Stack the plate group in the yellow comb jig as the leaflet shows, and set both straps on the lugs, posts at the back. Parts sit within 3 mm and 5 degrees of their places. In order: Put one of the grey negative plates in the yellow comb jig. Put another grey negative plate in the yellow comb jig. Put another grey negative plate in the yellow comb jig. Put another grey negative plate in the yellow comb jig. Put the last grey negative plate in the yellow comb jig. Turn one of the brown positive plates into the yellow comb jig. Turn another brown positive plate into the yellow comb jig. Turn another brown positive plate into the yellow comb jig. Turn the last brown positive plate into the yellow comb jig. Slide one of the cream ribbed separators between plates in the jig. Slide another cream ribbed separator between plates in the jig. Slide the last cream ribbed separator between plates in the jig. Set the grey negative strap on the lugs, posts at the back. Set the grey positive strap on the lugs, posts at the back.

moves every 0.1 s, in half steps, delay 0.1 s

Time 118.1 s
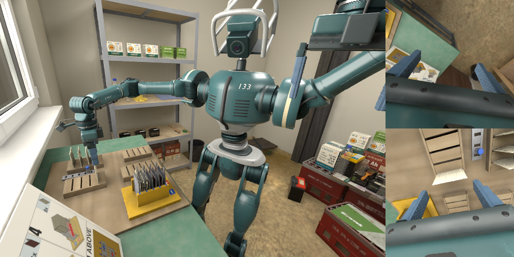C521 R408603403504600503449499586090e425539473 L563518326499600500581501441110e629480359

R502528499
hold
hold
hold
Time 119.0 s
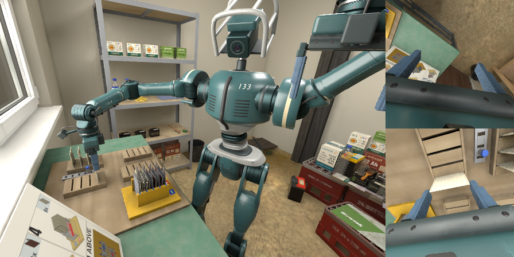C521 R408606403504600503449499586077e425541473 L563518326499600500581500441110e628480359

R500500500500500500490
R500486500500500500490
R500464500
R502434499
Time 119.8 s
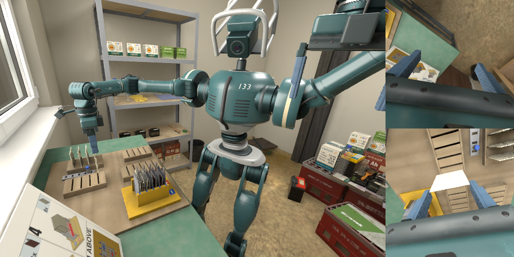C521 R413581401503600503449499586077e425533473 L563518326499600500581500441110e628480359

R588428472e501468478
R604456469500500500500
R614476467498500501500
R618488465
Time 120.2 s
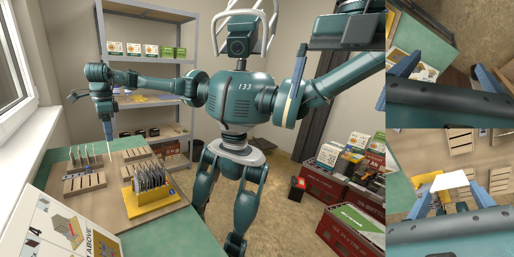C521 R434570395501600502449498586077e425528468 L563518326499600500581500441110e628480359

R620494464500500500500
R614498465500500500500
R604500469498500501500
R585506475e510492449
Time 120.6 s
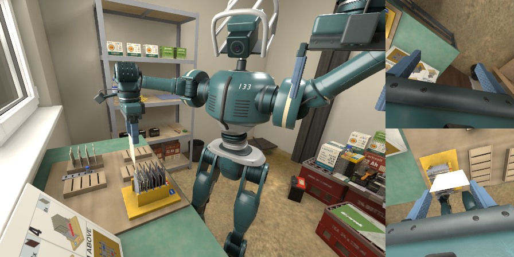C521 R457569388500600502449498586077e427527455 L563518326499600500581500441110e628480359

R560512482e510492463
R533512490e506500478
Re501504493
R502502499
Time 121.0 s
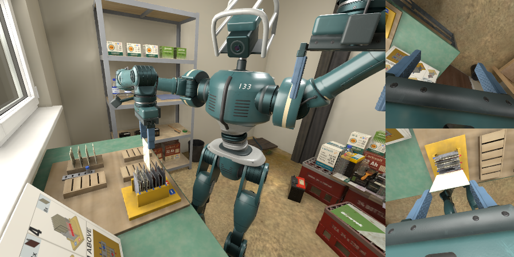C521 R466571386500600502449498586077e428526449 L563518326499600500581500441110e629480359

hold
hold
R500506500
R498516501
R498540501
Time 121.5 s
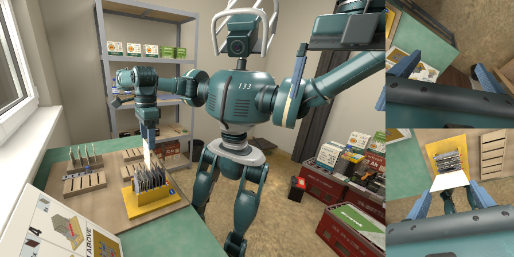C521 R466572386500600502449499586077e428527449 L563518326499600500581501441110e629480359

R498564501
R500572500
R500566500
R500556500
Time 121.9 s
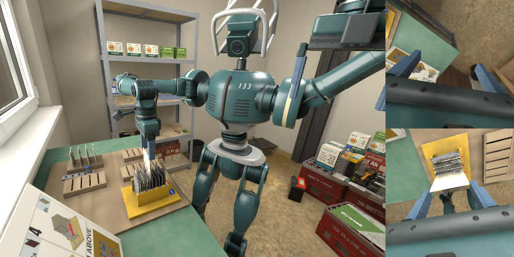C521 R466585386500600502449498586077e428533450 L563518326499600500581500441110e629480359

R500550500
R500552500
R500558500
R500550500
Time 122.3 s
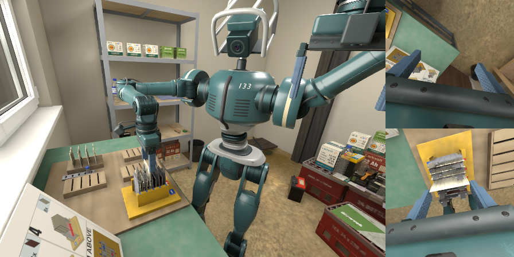C521 R466597386500600502449498586077e428539450 L563518326499600500581500441110e629480359

R500534500
R502516499
hold
hold
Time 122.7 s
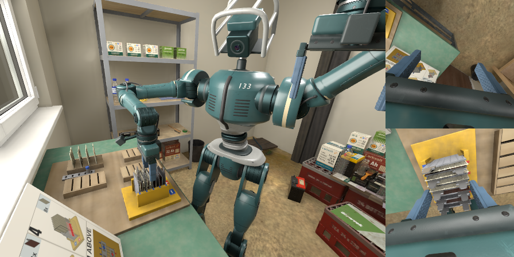C521 R466603386500600502449499586077e428541450 L563518326499600500581500441110e629480359

R500500500500500500513
hold
hold
hold
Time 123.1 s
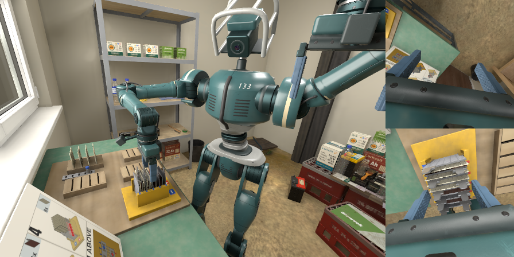C521 R466603386500600502449498586090e428541450 L563518326499600500581500441110e629480359

R500496500
R500474500
R496450502e498470501
R478440510
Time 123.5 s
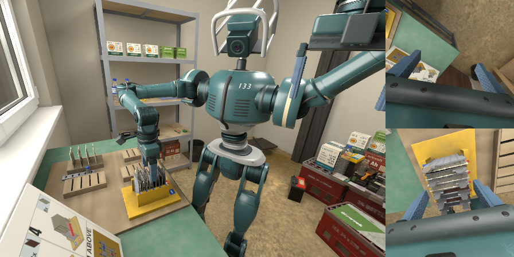C521 R466599386500600502449498586090e428538450 L563518326499600500581500441110e629480359

R454444520
R421460533
R392476543502500499500
R378490550
